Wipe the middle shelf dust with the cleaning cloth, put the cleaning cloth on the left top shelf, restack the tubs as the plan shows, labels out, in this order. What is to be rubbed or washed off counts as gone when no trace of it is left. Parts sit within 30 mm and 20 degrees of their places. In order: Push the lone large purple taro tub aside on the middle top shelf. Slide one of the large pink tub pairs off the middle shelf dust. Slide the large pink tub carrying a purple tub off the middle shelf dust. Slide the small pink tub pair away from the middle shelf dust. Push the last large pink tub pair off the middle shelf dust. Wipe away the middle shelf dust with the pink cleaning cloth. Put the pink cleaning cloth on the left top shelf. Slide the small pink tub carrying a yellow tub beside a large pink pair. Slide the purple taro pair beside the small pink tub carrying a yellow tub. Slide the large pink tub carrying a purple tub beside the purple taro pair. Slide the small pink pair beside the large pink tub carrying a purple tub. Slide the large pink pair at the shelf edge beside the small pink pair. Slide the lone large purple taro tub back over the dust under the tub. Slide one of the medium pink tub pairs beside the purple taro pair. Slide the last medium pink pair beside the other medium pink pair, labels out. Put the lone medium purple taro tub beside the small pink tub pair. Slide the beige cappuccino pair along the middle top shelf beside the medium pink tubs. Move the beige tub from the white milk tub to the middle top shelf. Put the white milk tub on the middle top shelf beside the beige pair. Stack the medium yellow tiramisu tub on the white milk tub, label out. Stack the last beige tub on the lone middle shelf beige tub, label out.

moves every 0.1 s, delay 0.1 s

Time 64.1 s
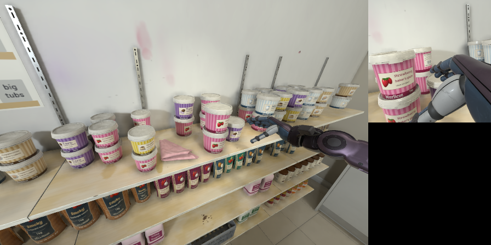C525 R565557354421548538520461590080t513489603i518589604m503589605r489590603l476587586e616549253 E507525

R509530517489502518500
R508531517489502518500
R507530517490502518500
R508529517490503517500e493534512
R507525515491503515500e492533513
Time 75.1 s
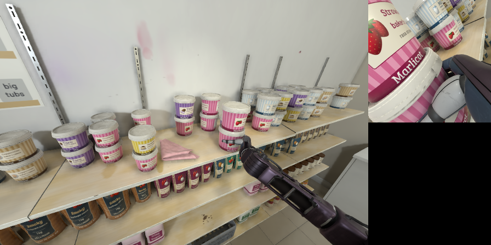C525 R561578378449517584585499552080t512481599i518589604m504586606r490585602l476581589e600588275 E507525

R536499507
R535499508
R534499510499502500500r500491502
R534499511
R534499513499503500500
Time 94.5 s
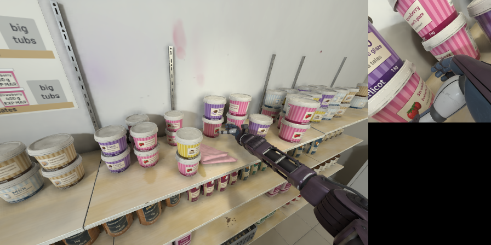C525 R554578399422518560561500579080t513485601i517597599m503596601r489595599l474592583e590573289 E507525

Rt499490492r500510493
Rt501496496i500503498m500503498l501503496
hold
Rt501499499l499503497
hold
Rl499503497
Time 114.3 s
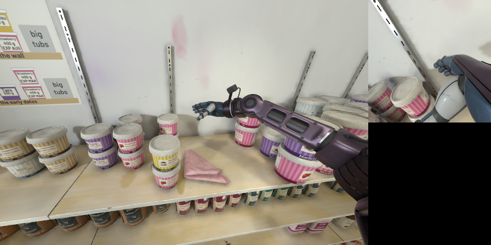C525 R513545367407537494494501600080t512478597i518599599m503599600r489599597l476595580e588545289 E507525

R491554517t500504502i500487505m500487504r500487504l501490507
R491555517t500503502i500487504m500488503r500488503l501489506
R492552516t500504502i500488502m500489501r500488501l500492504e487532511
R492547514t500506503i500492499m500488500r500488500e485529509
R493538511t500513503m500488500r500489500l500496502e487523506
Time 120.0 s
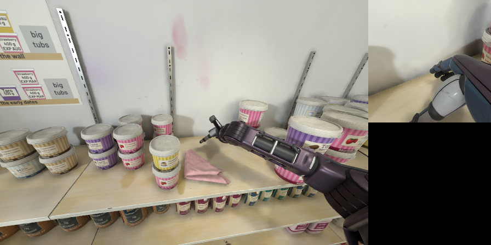C525 R529576374439566544558499582080t512489603i517589604m503590605r489590602l477585587e591560289 E507525

R524503495508517508500e507541491
R523504495509517508500e506541491
R524505495510516509500
R523504496511516508500
R522504495510515506500
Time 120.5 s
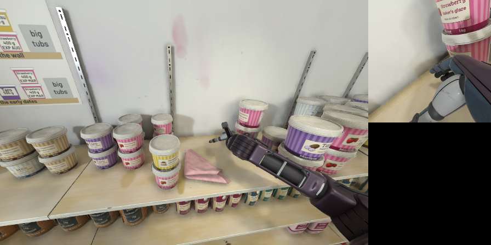C525 R543577373447550569579499561080t512489603i517589604m503590605r489590602l477585587e595573284 E507525

R519503496507514504500
R514501497505511503500
R508501498502507502500
hold
R500500499500501500500
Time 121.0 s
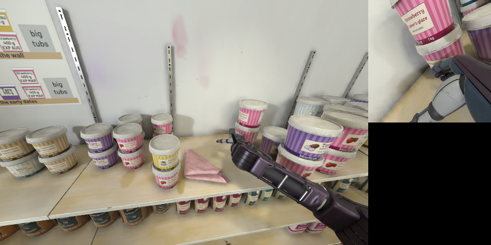C525 R552578372459538583590500544080t513489603i517589604m503590605r489590602l477585587e597578282 E507525

hold
R498499499
R497500501
R494501509
R492502517
R491502522
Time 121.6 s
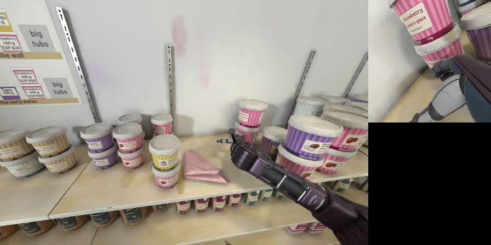C525 R552578374460538583590500543080t512489603i517589604m503590605r489590602l477585587e596579283 E507525

R493501521501500500500e488497511
R499500515
R506499508
R510499504
R511499503
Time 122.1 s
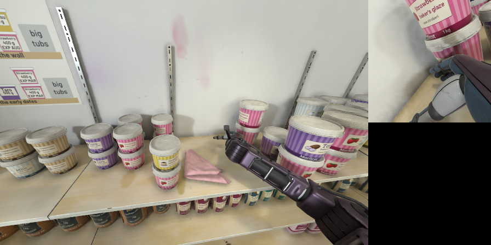C525 R551579382460537584590500544080t512489603i517589604m503590605r489590602l477585587e591578287 E507525

R511499504
R514500506
R516500506m501504499
R516500505
R515499505m501505498
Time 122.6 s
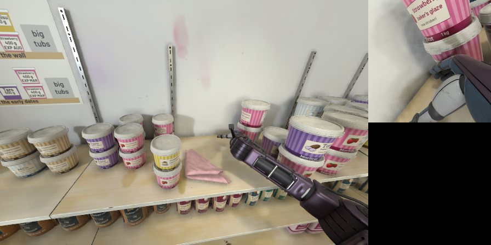C525 R556579385460537584590500543080t512489603i517589604m503587606r489590602l477585587e593578286 E507525

R513499504m500505498
R509499503m500505498
Rm500505498
Rm500505498
Rm500506498
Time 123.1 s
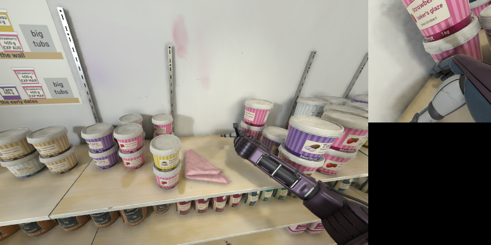C525 R560579387460537584590500543080t512489603i517589604m503588605r489590602l477585587e594578285 E507525

hold
R505499500m501506498
R508499502
R509499502
R507499501
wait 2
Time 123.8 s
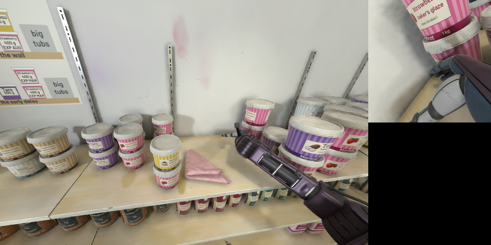C525 R562579388460537584590500543080t513489603i517589604m503591605r489590602l477586587e594578285 E507525

Rm501503499
R502498497
R501497491500499499500
R499496482500498498500m500502499e512496490
R495494474500494496500
R489491472499491494500m499498501
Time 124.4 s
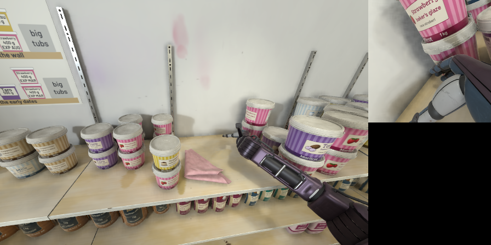C525 R562579385459538583590499544080t513489603i517589604m504593604r489590602l477586587e596577283 E507525

R485491477499488492500m500497501
R483491484499486490500m500497501
R483491490499484489500
R483490492499483488500
R483490493499483488500
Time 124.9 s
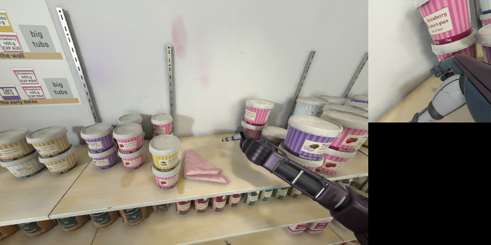C525 R556575375450545574578488561080t513489603i517589604m504590605r489590602l477586587e602574278 E507525

R482490493499482488500t500504501i500497501m500495500r500495500l500496502
R482490494498482488500e504481498
R481489494498482488500m500494500e502480500
R482490495499483488500t500504501i500497501m500499501r500496500
R482490495499482488500t500512502i500493501m500497500
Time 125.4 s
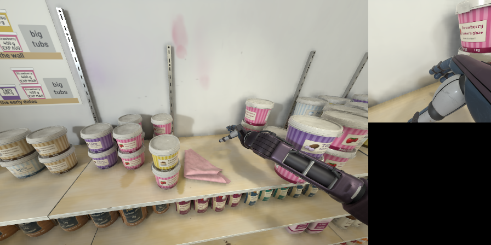C525 R548571372441558556554476581080t513493604i517586605m504585605r489586603l477581589e603566277 E507525

R481490496499482488500t500504500i500497500m500499500
R481489496499482488500t500514502i500494501m500495500
R481491495499483488500t500496499i500502499m500499500l499502499
R481491495499483488500t500496499i500501499e493479506
R481490495498483488500
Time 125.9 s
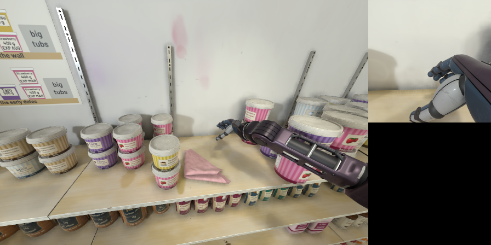C525 R540567370440570538522470593063t513504606i517580606m504581605r489583603l477580590e602558279 E507525

R482491496499483488500
R482495495502483488500
R483501496505484488500
R485503496506484488500
R486504496506484489500
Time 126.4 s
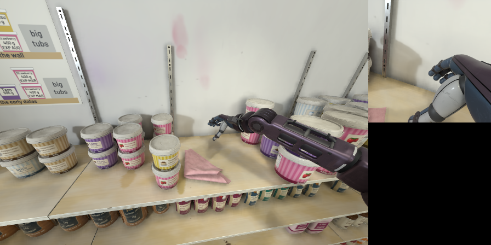C525 R532565367446581523490467594072t513497604i517582605m504582605r489583603l477580590e597552283 E507525

R486503496506483490500
R486504497506483490500
R488503498505483490500
R488503498505483490500
R489503497505482490500
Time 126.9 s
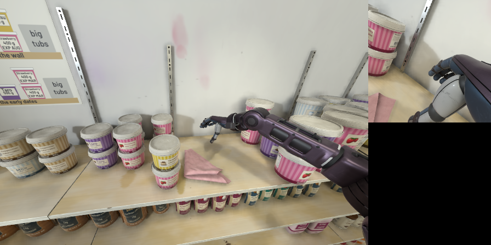C525 R526567366456588517458463583072t513497604i517582605m504582605r489583603l477580590e593554287 E507525

R490503497505482491500
R490502498505482491500
R491503498504482491500
R490503498504482491500
R491502498504482492500e484497510
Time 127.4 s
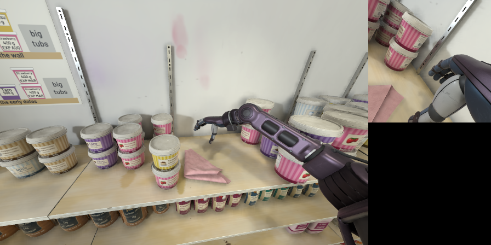C525 R522569365465593513431465563072t513497604i517582605m504582605r489583603l477580590e587556292 E507525

R491502498504482492500
R492502498504482492500
R492503498504482492500
R492503498504482491500
R492502498504483492500
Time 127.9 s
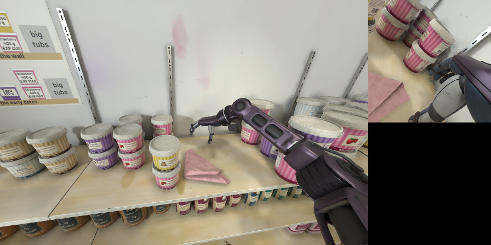C525 R519571365474596510411473536072t513497604i517582605m504582605r489583603l477580590e578555297 E507525

R492501498504485493500e480490508
R494501498503488494500e484490505
R495500498502491496500e487491504
hold
R498500499500499499500
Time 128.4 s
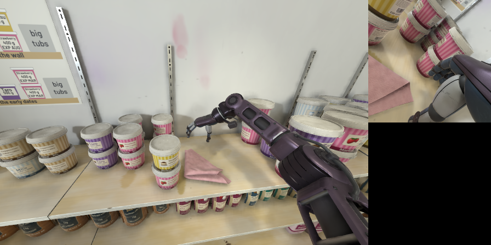C525 R517571364482598510403481513072t513497604i517582605m504582605r489583603l477580590e569551300 E507525

hold
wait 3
Rt500498500i500502500m500501500
Rt500495499i500504500m500504500r500502500l499504498
Rt500493499i500506500m500506500r500505500l499505497
Ri500505499m500507500r500507500l500506497
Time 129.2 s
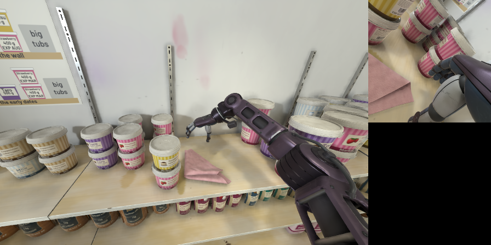C525 R517572364483598510402482512075t512495604i517584605m504583605r489583603l477580590e569551300 E507525

hold
Rl499505497
hold
hold
R498498496500502499500
R498496492499504499500
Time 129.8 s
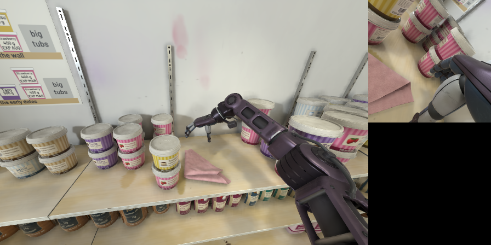C525 R517572364483598510402482512080t512490603i517589604m504590605r489590603l477585587e569551300 E507525

R497492486498509498500
R497489479497513497500t500501500i500499501m500499500r500499500l500501500
R496488474496516496500t500504501i500493501m500495500r500495500l500497501
R496487472496517496500t500507501
R496489473496517496500m500495500l500498501e519479484
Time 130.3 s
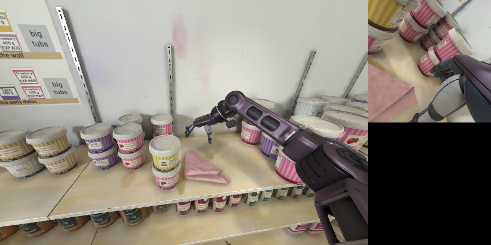C525 R517568357489599509405487529080t513491604i517587605m504589605r489588603l477585588e578548296 E507525

R496491473496518497500t500503501i500499500m500499500r500496499e517478484
R496495475495516497500t500509501i500495501m500497500e513483486
R496498478496514497500t500501500i500500501
R497504482496512497500
R497510484497511498500t500496499i500502499
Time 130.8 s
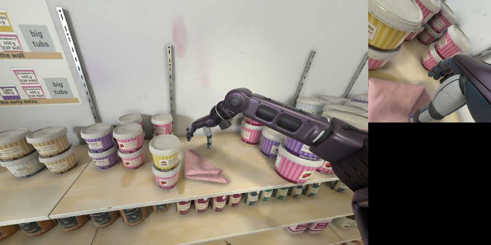C525 R516565346496600504416495554067t513501605i517579606m504583605r489582602l477583589e585539290 E507525

R497520486497509498500
R497531488498507498500
R498534492498505498500i500501500
R499529496
R498518498
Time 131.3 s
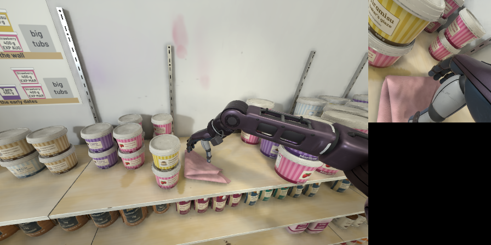C525 R516575340500600500425500566072t513497604i517581605m504582605r489582602l477583589e588540288 E507525

hold
hold
hold
R499500499
R499502499
R499505499
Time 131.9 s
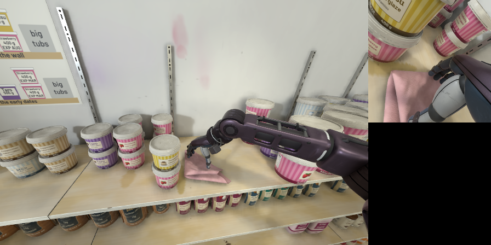C525 R515580339500600500425501566072t513497604i517582605m504582605r489582602l477583589e589542288 E507525

R498506499e501499499
R498506499
R498505499
R498506499
R499506499
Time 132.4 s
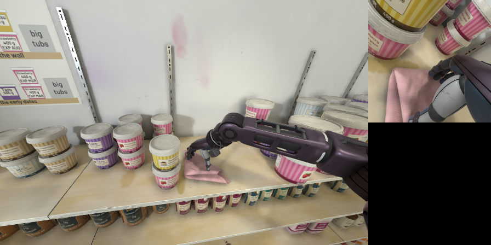C525 R515583339500600500425501566072t513497604i517582605m504582605r489582602l477583589e589543288 E507525

R499506499
R499506499
R498506499
R498506498
R498506498
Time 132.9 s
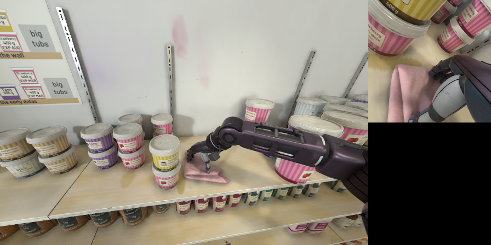C525 R516586339500600500425500566072t513497604i517582605m504582605r489582602l477583589e589544288 E507525

R499506499
R499506499
R499508499m500499500
R499499499
Ri501499500
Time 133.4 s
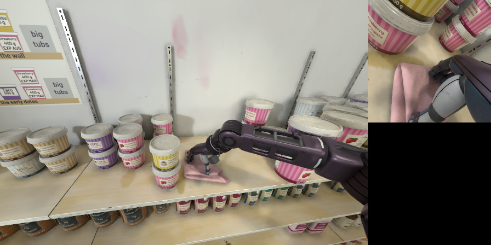C525 R515588340500600501425499566073t512497604i517582605m503583605r489582602l477583589e589545289 E507525

Rm500498501
R498501500500500500500
hold
hold
R499501499
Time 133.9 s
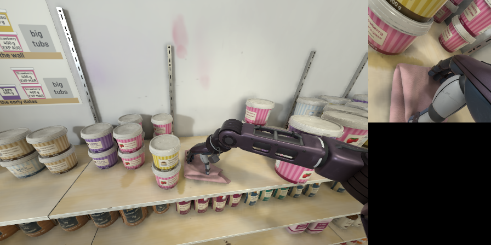C525 R515587339500600500425500566072t513497604i518581605m504581605r489582602l477583589e589545288 E507525

R499502499
R499503499t500506500i500494500m500495500r500494500l500499501
hold
Rt500506500i500494500r500494500l500498501
Rt500506500i500494500m500495500r500494500l500495502
R499503500t500507500i500493500m500495500r500494500
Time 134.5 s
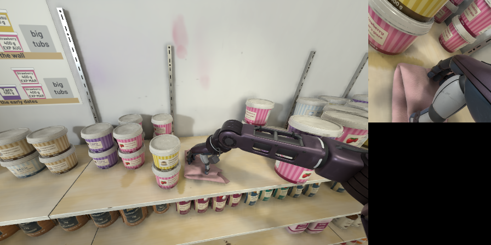C525 R515588339500600501425500566064t513501604i518577605m504579605r489575602l477580590e590545289 E507525

Rm500495500r500494500l500496502
Rt500507500i500494500m500495500r500495500l500494501
R500504499i500494500m500495500r500495500l500493501
Rt500506500i500494500m500495500r500495500l500495500
Rt500506501i500494501m500495501r500495500l499500499
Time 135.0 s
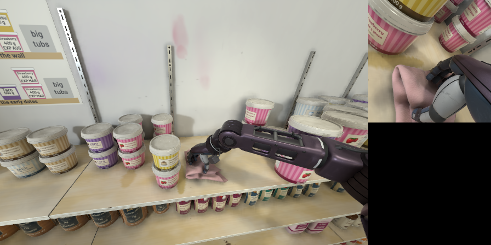C525 R515588340500600501425499566052t512507604i518570605m504573605r489567602l478569593e590545289 E507525

R499503500m500495501r500495500l499502498
Rt501506500i500495500m500495500r500496500
R499504500t501504500i500495500m500495500r500496500
Rt501505500i500495500m500495500r500496500l500498499
Rt500505500i500495500m500495500r500496500l500495500
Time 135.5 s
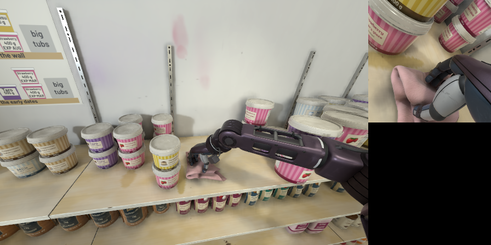C525 R515588340500600501425500566043t512511605i518566606m504567605r489560602l477570592e590545289 E507525

Ri500494500m500495500r500496500l500494500
R499503500t500505500i500494500m500495500r500496500l500494500
Rt500505500i500494500m500495500r500496500l500495500
Rt500505500i500493500r500496500l500495500
Rt500505500i500493500m500495501r500496500l500495500
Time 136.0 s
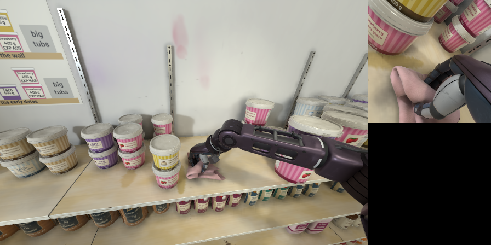C525 R515587340500600500425500566032t512515605i518560606m504561605r489554602l477561592e589545289 E507525

Rt500506499i500493499m500496500r500496500l500495500
R500504499t501506500i500492499m500495500r500496500l500495500
Rt501506500i500493500m500495500r500496500l500495500
Rm500495500r500496500l500495500
R499503499t500506500i500494500m500495500r500496500l500495500
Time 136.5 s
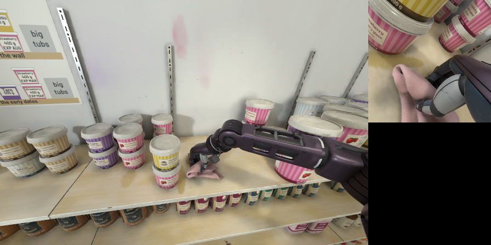C525 R515587340500600500425500566020t512520605i518552606m504554605r489548602l477554592e590545289 E507525

Rt500507500i500492499m500495500r500495500l500495500
Rt500508500i500491499m500495500r500495500l500495500
Rt500504499i500496499m500495500r500495500l500495500
Ri500497499m500494500r500494500l500495500
Ri500498498m500494499l500495500
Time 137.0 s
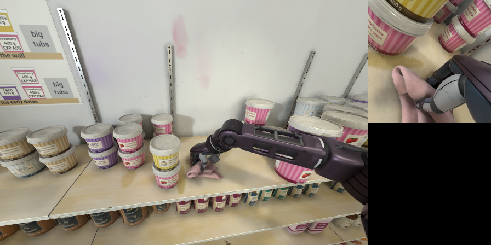C525 R515587339500600500425500566014t512521606i518547607m504549606r489543603l477546592e590545289 E507525

Ri500499499m500493499l500495500
R500503499i500500499m500495499l500496500
Rt502519496i499488496m500496498
Rt503531490i498482493m500493496
Rt505541482i497477489m501490494
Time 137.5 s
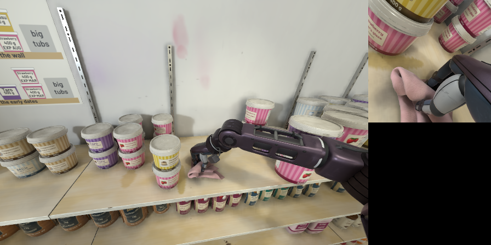C525 R515587339500600500425500566013t512519605i518544606m503545606r489539603l477540592e590545288 E507525

hold
Rt505540482
R499504499i496478489
Rt504540482i496477488m499489495
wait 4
R497504494501502504500
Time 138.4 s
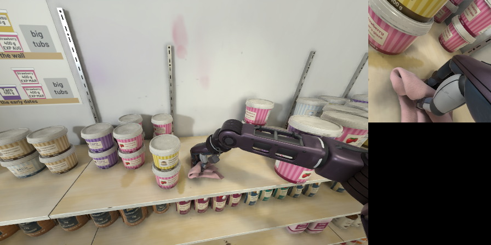C525 R515587339500600500425500566011t513521605i519544606m504545606r489540603l477540592e589545289 E507525

R493505484504505510500
R490506475505508515500
R489506470506508517500m500488494
R488507469506508518500
R487507469506508518500r502493496
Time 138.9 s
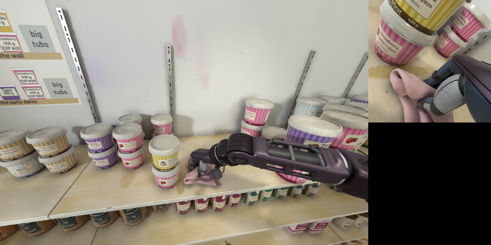C525 R512587331482598509434481572010t512523605i519546607m506547607r488541604l477540592e596548284 E507525

R487508470505508518500
R487508471505508518500
R487507492504507515500
R487507523
R487507551
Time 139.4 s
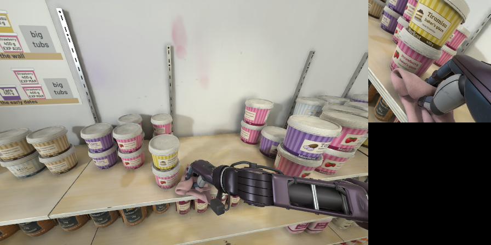C525 R507586323459589521451459577010t512525604i519547607m507548608r488540603l477540592e602560280 E507525

R487506565
R489506569
R491507568
R492507566
R492507565
